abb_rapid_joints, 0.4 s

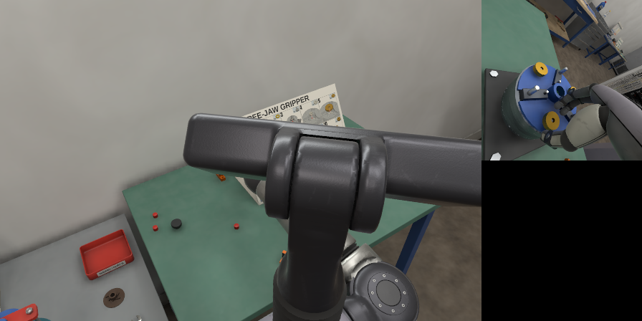R joints 108 -7 -41 64 11 -75 119, 502 -356 970, 1 0 -100, -78 -62 -1, 35, tips 13 16 105, 20 63 105, 5 64 105, -8 34 55. Torso joints 835. Base. Camera -73 125 1721, 68 -35 -64, -50 -87 -5
MoveAbsJ [108.0,-7.1,-40.7,63.5,11.1,-74.8,119.2], vmax, fine, tool0;
g_MoveTo 35.1;
Set_thumb [13.1,15.6,104.7];
Set_index [20.1,63.1,105.3];
Set_middle [5.2,63.6,105.4];
Set_ring [-8.1,33.5,55.3];
Set_torso [834.7];
Set_base [0.0,0.0,0.0];

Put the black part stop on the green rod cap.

MoveAbsJ [111.4,-7.8,-41.6,64.2,10.2,-77.8,117.5], vmax, fine, tool0;
g_MoveTo 35.4;
Set_thumb [12.8,15.3,104.9];
Set_index [20.1,63.5,105.4];
Set_middle [5.1,64.3,105.2];
Set_ring [-8.1,33.5,55.4];
